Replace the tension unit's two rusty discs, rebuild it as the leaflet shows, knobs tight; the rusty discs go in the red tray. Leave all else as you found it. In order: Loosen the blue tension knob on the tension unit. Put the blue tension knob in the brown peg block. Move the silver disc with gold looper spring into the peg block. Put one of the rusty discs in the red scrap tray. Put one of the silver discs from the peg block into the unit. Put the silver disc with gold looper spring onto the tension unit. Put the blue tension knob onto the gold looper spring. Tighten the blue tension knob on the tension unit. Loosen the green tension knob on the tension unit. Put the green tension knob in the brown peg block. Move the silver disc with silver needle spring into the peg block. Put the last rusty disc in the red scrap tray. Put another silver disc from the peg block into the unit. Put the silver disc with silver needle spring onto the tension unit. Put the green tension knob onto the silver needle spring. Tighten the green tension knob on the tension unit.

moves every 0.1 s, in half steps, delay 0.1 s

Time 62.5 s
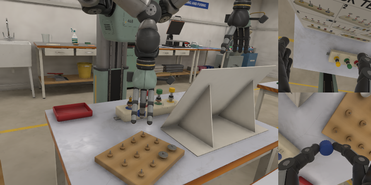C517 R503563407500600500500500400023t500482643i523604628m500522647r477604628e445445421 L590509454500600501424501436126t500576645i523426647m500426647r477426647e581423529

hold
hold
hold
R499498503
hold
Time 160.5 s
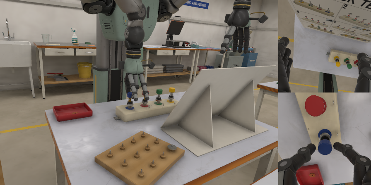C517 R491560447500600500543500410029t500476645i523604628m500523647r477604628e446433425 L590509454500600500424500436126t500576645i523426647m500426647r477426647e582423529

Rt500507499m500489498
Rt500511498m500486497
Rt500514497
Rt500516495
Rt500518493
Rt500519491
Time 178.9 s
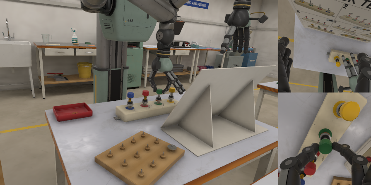C517 R523560466499600500595500469022t500481646i523604628m500521648r477604628e472458425 L590509454500600500424500436126t500576645i523426647m500426647r477426647e582423529

R501498504500392500500e509480507
R501498504500394500500
R501500504500390500500
R500500506500392500500e507480506
R500500506500390500500
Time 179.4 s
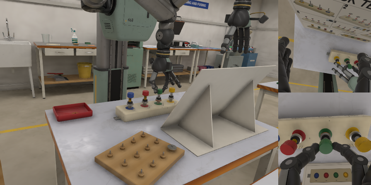C517 R523560466500600499576501565022t500482646i523604628m500521648r477604628e473453426 L590509454500600501424500436126t500576645i523426647m500426647r477426647e582422529

R500500506500390500500
R498498505500390500500e507482506
R498500505500390500500
R498500505500392500500e511480511
R496500506500392500500
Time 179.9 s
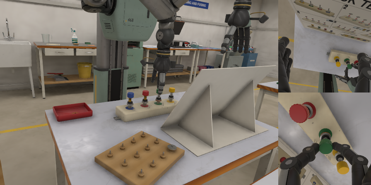C517 R523560465500600499495501600022t500482646i523604628m500521648r477604628e475447428 L590509454500600500424500436126t500576645i523426647m500426647r477426647e582422529

R496500506500390500500
R495500504500392500500e511480513
R495500504500392500500
R495500504498392501500
R494500502498390501500
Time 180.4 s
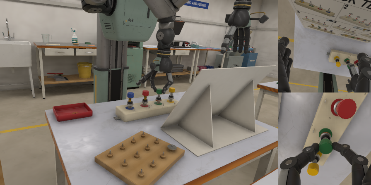C517 R523560466501600500413501549022t500482646i523604628m500521648r477604628e477441431 L590509454500600500424500436126t500576645i523426647m500426647r477426647e582422529

R494500502500392500500
R494500500500390500500e503498503
R496500500498394501500
R496500500498394501500e503498503
R496500500500392500500e496510495
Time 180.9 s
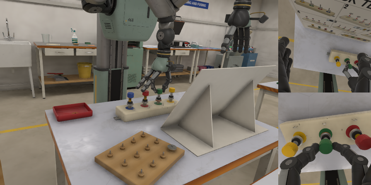C517 R523560466500600500418500442022t500482646i523604628m500521648r477604628e479438433 L590509454500600500424500436126t500576645i523426647m500426647r477426647e582422529

R497500497500392500500
R497500497500392500500e503496503
R499500498499392498500e499506498
R499500498499392498500
R499500498499392498500
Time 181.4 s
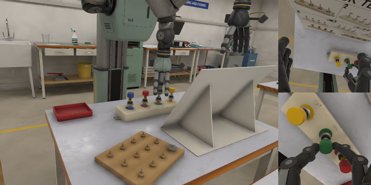C517 R523560466500600500506500400022t500482646i523604628m500521648r477604628e479438433 L590509454500600500424500436126t500576645i523426647m500426647r477426647e582423529

R502500499497400499500
R502500499498436501500
R502500499500478500500
hold
hold
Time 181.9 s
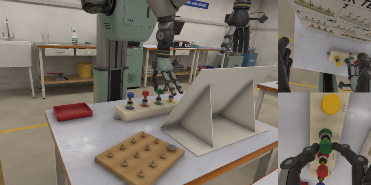C517 R523560466499600500568500426022t500482646i523604628m500521648r477604628e480435435 L590509454500600500424500436126t500576645i523426647m500426647r477426647e582423529

Rt500490500m500508500
Rt500482499m500512500
Rt500484498m500512500
Rt500482498
Rt500495500m500500499
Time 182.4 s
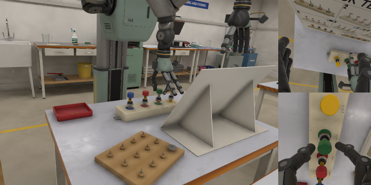C517 R523560466500600500568500426043t500470645i523604628m500530648r477604628e480436435 L590509454500600500424500436126t500576645i523426647m500426647r477426647e582423529

Rt500502500m500497499
hold
Rt500505500
hold
hold
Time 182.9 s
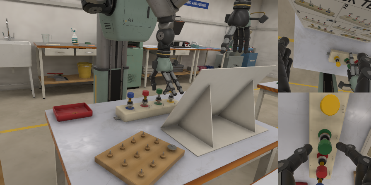C517 R523560466500600500568500426046t500467645i523604628m500530647r477604628e480436435 L590509454500600500424500436126t500576645i523426647m500426647r477426647e582423529

hold
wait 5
R498500501500544500500
R498500501500590500500
R498498501500604500500
R498498501500606500500e490520487
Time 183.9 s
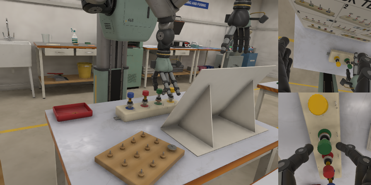C517 R523560466500600500540500408044t500469645i523604628m500530647r477604628e479438433 L590509454500600500424500436126t500576645i523426647m500426647r477426647e582423529

R498498501500608500500
R498500501500606500500
R498500501500606500500e491520488
R498498501500606500500
R499498503500608500500
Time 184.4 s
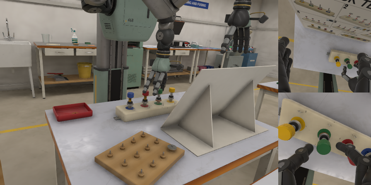C517 R523560465500600500444500417044t500469645i523604628m500530647r477604628e476444429 L590509454500600500424500436126t500576645i523426647m500426647r477426647e582423529

R497500503500606500500
R496498501500606500500e493518492
R498498501500608500500
R499498503500606500500
R499500503500606500500e495520493
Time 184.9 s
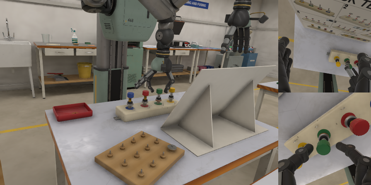C517 R522560465500600499400500505044t500469645i523604628m500530647r477604628e474449427 L590509454500600500424500436126t500576645i523426647m500426647r477426647e582423529

R499500503500608500500
R499498503501608502500
R499498503502606499500e497518497
R499498503500608500500
R499500503500608500500
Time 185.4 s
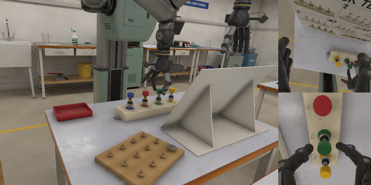C517 R522560466500600500452500587044t500469645i523604628m500530647r477604628e472454425 L590509454500600500424500436126t500576645i523426647m500426647r477426647e582423529

R499500503500606500500
R499498503500606500500e497518497
R499498503500608500500
R500498504500606500500e505492502
R499498503500606500500e506484504
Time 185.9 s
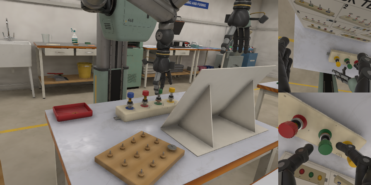C517 R523560466500600499549500587044t500469645i523604628m500530647r477604628e471460424 L590509454500600500424500436126t500576645i523426647m500426647r477426647e582423529

R501498502500606500500
R501500502502606499500
R500498500502606499500e503494503
R498500501501606502500e505486502
R501498502500608500500
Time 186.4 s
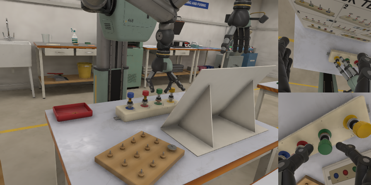C517 R523560466500600500600500505044t500469645i523604628m500530647r477604628e471459424 L590509454500600500424500436126t500576645i523426647m500426647r477426647e582423529

R499500503500598500500e497514497
R498498501500562500500
hold
hold
hold
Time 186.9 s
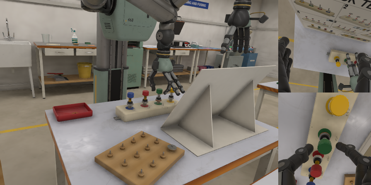C517 R523560466500600500580500440044t500469645i523604628m500530647r477604628e471460424 L590509454500600500424500436126t500576645i523426647m500426647r477426647e582422529

R499498503500500500500t500513500m500488500
hold
Rt500511500m500489500
hold
Rt500507500m500491499
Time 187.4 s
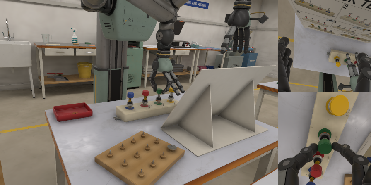C517 R523560466500600500580500440024t500479646i523604628m500521648r477604628e471460424 L590509454500600500424500436126t500576645i523426647m500426647r477426647e582422529

Rt500509499m500487498
Rt500512498m500485496
Rt500514496m500482494
Rt500515494
Rt500516492
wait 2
R501498502500456500500
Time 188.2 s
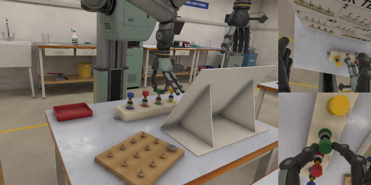C517 R523560466500600500580500440022t500481645i523604628m500520648r477604628e471460424 L590509454500600500424500436126t500576645i523426647m500426647r477426647e582422529

R501498502500410500500
R501498502500394500500e506482504
R499498503500394500500
R499498503500392500500
R500498504500392500500e509482507
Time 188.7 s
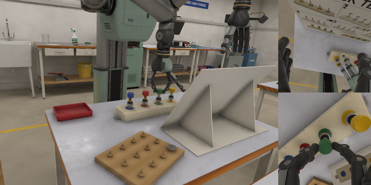C517 R523560466500600500600500509022t500481645i523604628m500520648r477604628e472456425 L590509454500600500424500436126t500576645i523426647m500426647r477426647e582423529

R498498505500392500500
R498498505500392500500
R497498503498392501500e509480507
R497498503498394501500
R495498504498392501500
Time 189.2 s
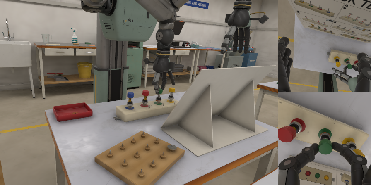C517 R523560466500600500544500590022t500481645i523604628m500521648r477604628e473451426 L590509454500600501424500436126t500576645i523426647m500426647r477426647e582422529

R495498504500392500500e507480508
R495498504500392500500
R494498502498392501500
R494498502498394501500e511480511
R494498502498394501500
